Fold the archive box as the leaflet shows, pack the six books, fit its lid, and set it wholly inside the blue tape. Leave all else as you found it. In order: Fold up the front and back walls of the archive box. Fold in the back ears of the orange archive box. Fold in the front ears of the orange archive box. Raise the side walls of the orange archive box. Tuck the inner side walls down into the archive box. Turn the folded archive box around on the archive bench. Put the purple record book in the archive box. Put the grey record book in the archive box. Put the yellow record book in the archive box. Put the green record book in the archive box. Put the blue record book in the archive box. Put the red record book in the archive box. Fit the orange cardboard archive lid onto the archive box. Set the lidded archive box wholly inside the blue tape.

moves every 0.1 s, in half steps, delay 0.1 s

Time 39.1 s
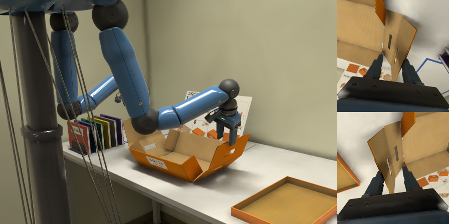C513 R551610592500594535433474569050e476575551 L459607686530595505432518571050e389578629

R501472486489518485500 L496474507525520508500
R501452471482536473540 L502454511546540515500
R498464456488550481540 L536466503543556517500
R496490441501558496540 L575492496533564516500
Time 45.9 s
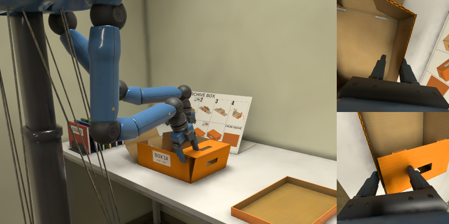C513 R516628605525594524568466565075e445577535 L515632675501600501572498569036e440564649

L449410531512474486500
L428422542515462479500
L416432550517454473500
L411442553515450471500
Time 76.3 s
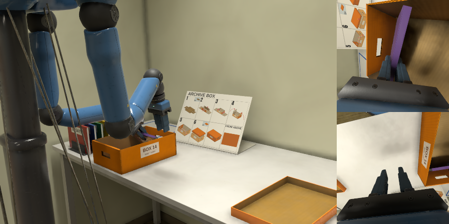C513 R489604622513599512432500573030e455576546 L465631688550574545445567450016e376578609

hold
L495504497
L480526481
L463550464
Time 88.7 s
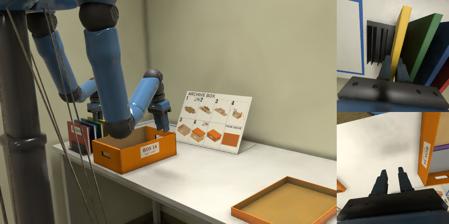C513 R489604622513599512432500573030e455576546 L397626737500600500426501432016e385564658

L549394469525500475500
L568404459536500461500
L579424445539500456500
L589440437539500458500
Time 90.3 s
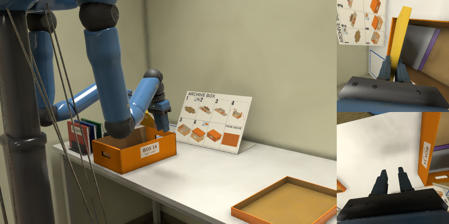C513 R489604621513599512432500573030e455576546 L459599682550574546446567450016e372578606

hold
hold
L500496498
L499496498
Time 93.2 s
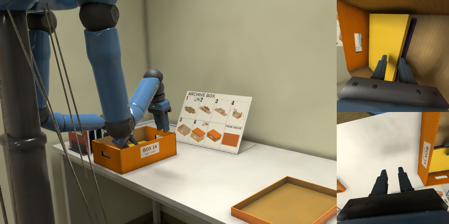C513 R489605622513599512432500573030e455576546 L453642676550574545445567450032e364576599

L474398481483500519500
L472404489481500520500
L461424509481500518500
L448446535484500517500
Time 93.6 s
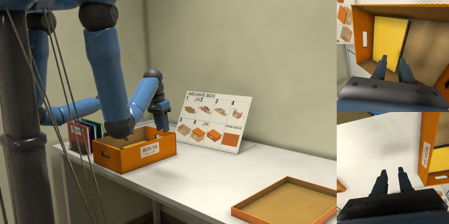C513 R489604621513599512432500573030e455576546 L445622672539585536438553443032e363576598

L436468559486500515500
L426484577486500515500
L422492584487500513500
L422494586488500514500
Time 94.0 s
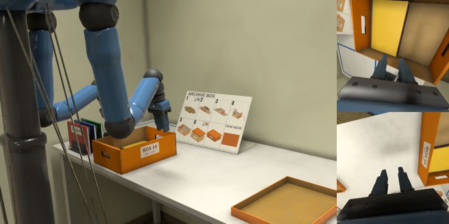C513 R489604621513599512432500573030e455576546 L432614683529592526432539438032e372577603

L420494585488500514500
L420494585488500514500
L420492585488500514500
L420492584488500514500
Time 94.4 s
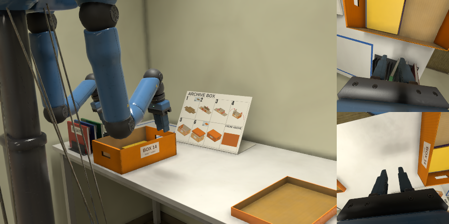C513 R489604621513599512432500573030e455576546 L416613702521596518429527435032e380578618

L420492585488500514500
L425492579490500514500
L455494549494500509500
L484496517
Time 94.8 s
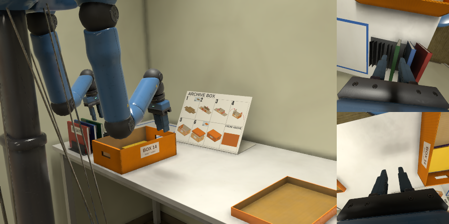C513 R489604622513599512432500573030e455576546 L399611720511599509427515433032e381574638

L498498500
hold
hold
hold
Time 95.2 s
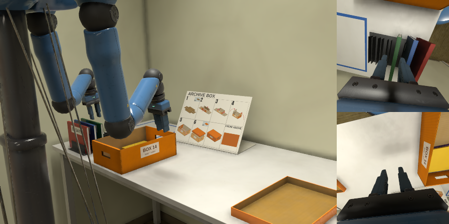C513 R489604621513599512432500573030e455576546 L397611722510599508427513433032e381573641

hold
L501500502
hold
L500500500
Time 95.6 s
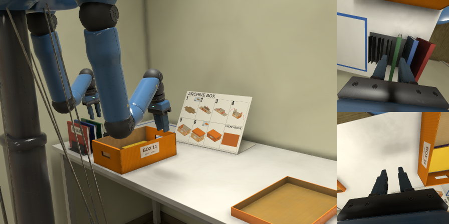C513 R489604622513599512432500573030e455576546 L397611723510599508427513433032e381573641

hold
hold
L474516521491500510500
L451536542486500517500
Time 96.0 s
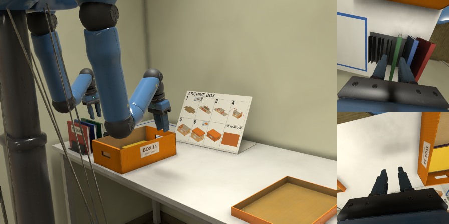C513 R489604621513599512432500573030e455576546 L397611723510599508427513433032e381573641

L458552539488500514500
L474560522494500507500
L487548509
L496530501500500500468
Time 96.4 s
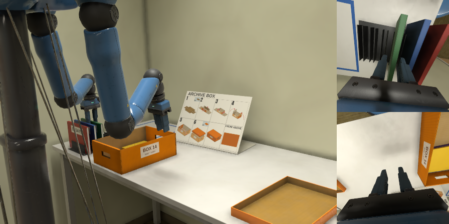C513 R489604622513599512432500573030e455576546 L390620730501600500426501433032e381569650

L500512498
hold
hold
hold
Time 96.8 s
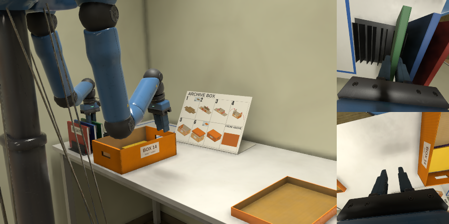C513 R489604621513599512432500573030e455576546 L389626730501600500426500433016e381569651

L500502500
L502494499
L511456490505500497500
L523412483508500492500
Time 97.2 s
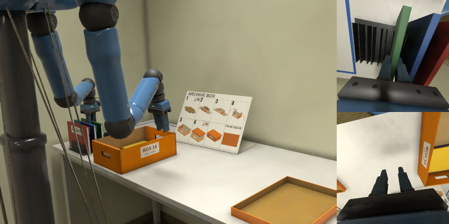C513 R489604621513599512432500573030e455576546 L389625730501600500426500433016e381569650

L543400475519500480500
L565408470530500468500
L582424466539500460500
L593438465539500458500
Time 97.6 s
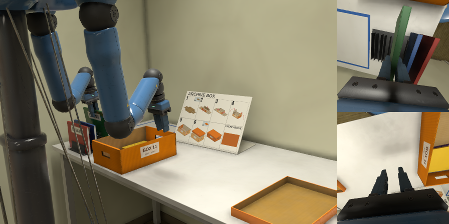C513 R489604622513599511432500573030e455576546 L396609726511599510427515433016e381573641

L595456455531500464500
L594474445523500475500
L594490436514500483500
L593498432509500488500
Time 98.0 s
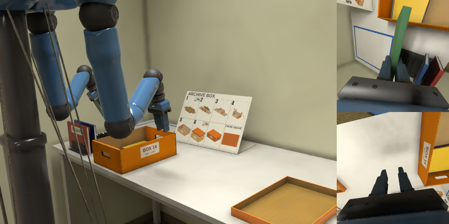C513 R489604621513599511432500573030e455576546 L418597715538586535437552442016e380577622

L591500430509502490500
L592500428509502490500
L592502428509500490500
L589502429506500491500
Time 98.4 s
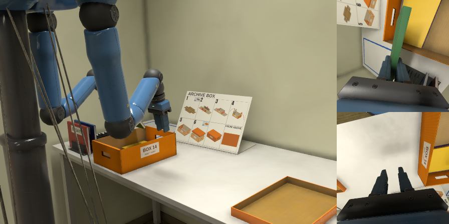C513 R489604622513599511432500573030e455576546 L438598699544580541441560446016e377578609

L589502429506502491500
L584500434509502490500
L554500457
hold
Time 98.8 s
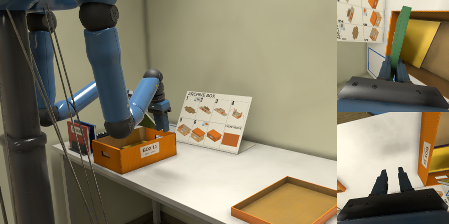C513 R489604622513599512432500573030e455576546 L457598684549575545445567450016e372578605

hold
hold
L500498500
hold
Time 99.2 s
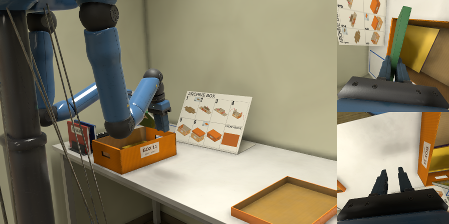C513 R489604622513599512432500573030e455576546 L459599682550574545445567450016e371578606

L507520506
L520560519
L525588525
L523596522
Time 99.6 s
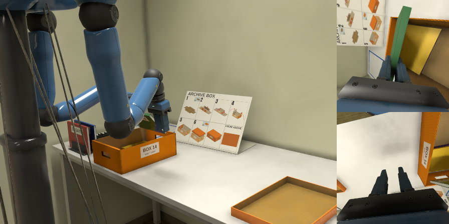C513 R489604621513599512432500573030e455576546 L460602683550574545445567450016e373578607

L517580516
L508548508
L501520502500498500516
L500506498
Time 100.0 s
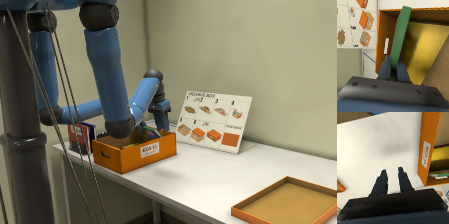C513 R489605622513599511432500573030e455576546 L465621688550574545445567450016e375578609

hold
hold
hold
hold
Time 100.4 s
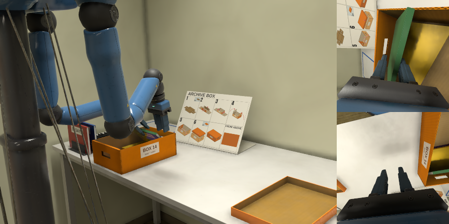C513 R489604621513599512432500573030e455576546 L465623688549574546446567450032e375578609

L488512491
L470538472
L460556461
L460558461
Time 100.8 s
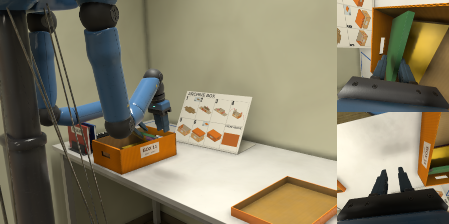C513 R489604622513599512432500573030e455576546 L463625686549574546446567450032e373578606

L470548470
L480538481
L481524483
L477512478
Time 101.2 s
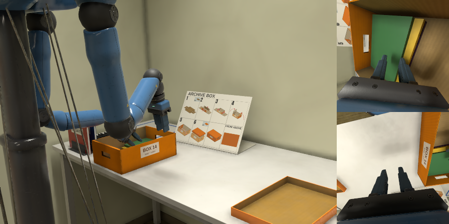C513 R489604621513599512432500573030e455576546 L455638679549574546446567450032e367577602

L472476473495502505500
L470424470486502515500
L466396477480500522500
L459400490478500523500
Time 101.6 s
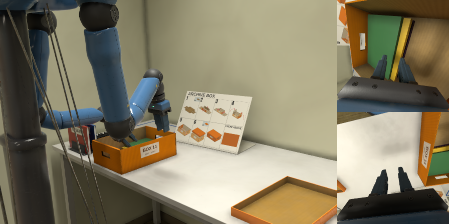C513 R489604622513599512432500573030e455576546 L449632673546579542442562447032e362576598

L445424515478500521500
L428452544481500518500
L412474565484500517500
L402486575486500515500
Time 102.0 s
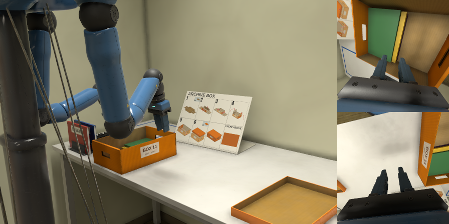C513 R489604621513599512432500573030e455576546 L437615676533590529434544439032e368577599

L398492580488500516500
L398494582488500516500
L398492582486500515500
L398492582486498515500
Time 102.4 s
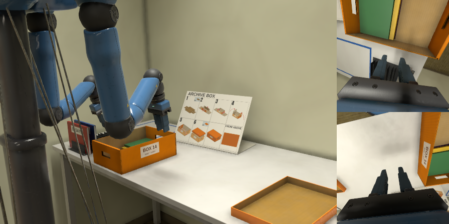C513 R489604621513599512432500573030e455576546 L416613694523595520430531436032e377578609

L398492582488498516500
L398490582488500516500
L419490563489500512500
L460494529494500507500
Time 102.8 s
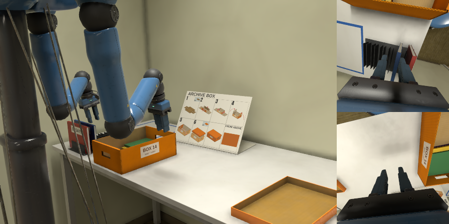C513 R489604622513599512432500573030e455576546 L397612709514598512428518433032e379576629

hold
hold
hold
hold
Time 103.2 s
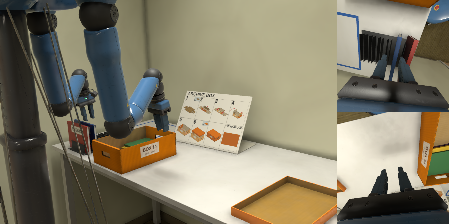C513 R489604622513599512432500573030e455576546 L389611715510599508427513433032e379575634

L473518524492500508500
L450540544486500517500
L457554541488500514500
L475560525494500507500
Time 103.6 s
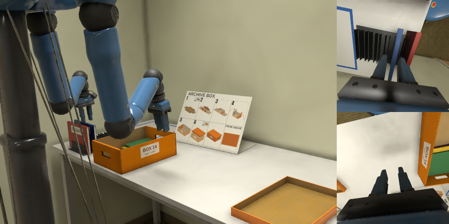C513 R489604621513599512432500573030e455576546 L384615720503600503426505432032e379573640

L487546509
L496528499500500500468
L501512496
hold
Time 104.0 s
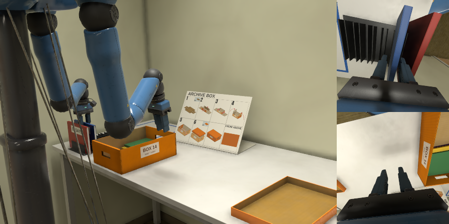C513 R489604622513599512432500573030e455576546 L381626723501600500426500432032e378572644

hold
L500500502
hold
L502492499
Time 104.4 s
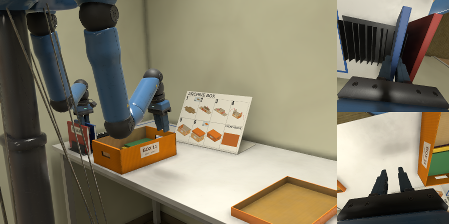C513 R489604621513599512432500573030e455576546 L381626723501600500426500432016e378572643

L511454490505500497500
L523410483510500492500
L548400479519500480500
L573408479531500466500
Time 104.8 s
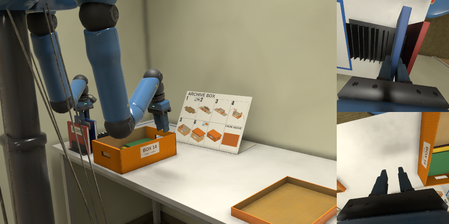C513 R489604622513599511432500573030e455576546 L382620722502600502426502432016e379573641

L593426479537500459500
L605440482537500459500
L607458473531500466500
L605474458523500475500
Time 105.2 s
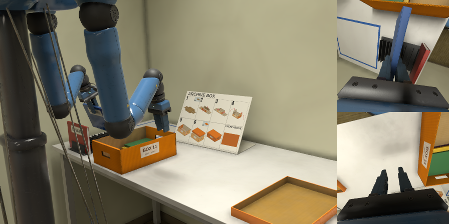C513 R489604621513599512432500573030e455576546 L402600717529592527432540438016e379576627

L604488445517500481500
L601496438512500486500
L600500434509502490500
L600500434508502492500
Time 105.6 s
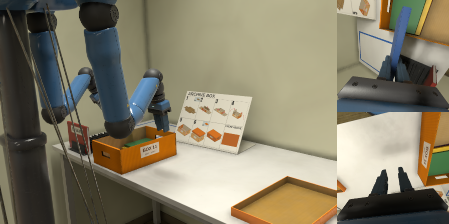C513 R489604622513599511432500573030e455576546 L425597706541583539439556444016e378578612

L600502436509500490500
L600502436507500489500
L600502434507502489500
L595500439509502490500
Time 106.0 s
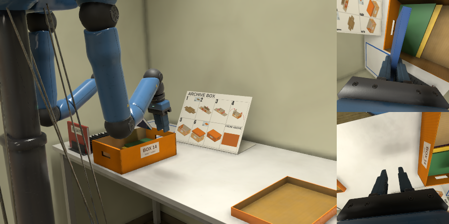C513 R489604621513599512432500573030e455576546 L446598691546578543443563447016e373578605

L559500461
hold
hold
L498498500
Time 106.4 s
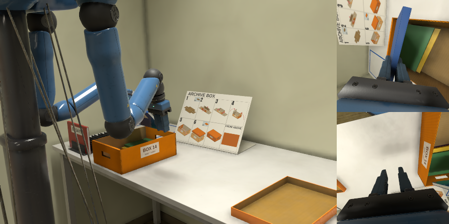C513 R489604621513599512432500573030e455576546 L459599682549574545445567450016e372578606

L502504500
L514532512
L525564523
L525582523
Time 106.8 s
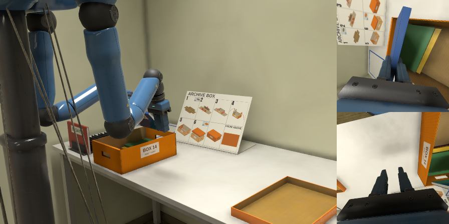C513 R489604621513599512432500573030e455576546 L460602684550574545445567450016e372578606

L518582519
L510558511
L505532503500500498516
L502512500
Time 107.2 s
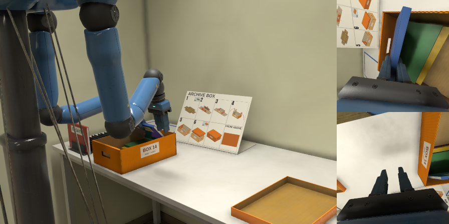C513 R489605622513599512432500573030e455576546 L464618687549574545445567450016e375578609

hold
hold
hold
hold
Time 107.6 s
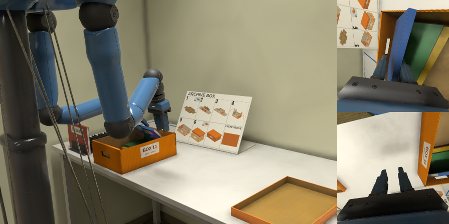C513 R489604621513599512432500573030e455576546 L465620688550574545446568450032e375578609

L497504497
L480526481
L461550464
L458558459
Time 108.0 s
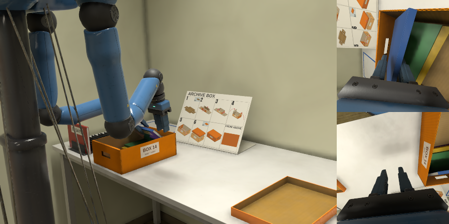C513 R489604622513599512432500573030e455576546 L464621687550574545446568450032e373578607

L465552467
L475544475
L483532484
L480516481
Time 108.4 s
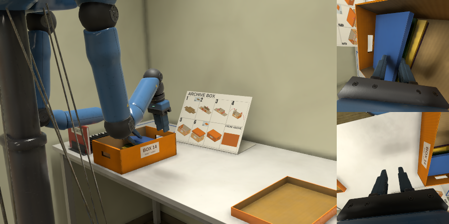C513 R489604621513599512432500573030e455576546 L455634679550574545446568450032e366577601

L473496475499500504500
L468452470489500512500
L466410471478500521500
L454404485475500525500
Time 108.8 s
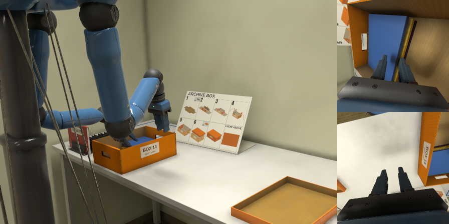C513 R489604622513599512432500573030e455576546 L450632674547577543443564448032e362576597

L442422502478500523500
L423450529481500520500
L403476551486500517500
L392488562486500515500
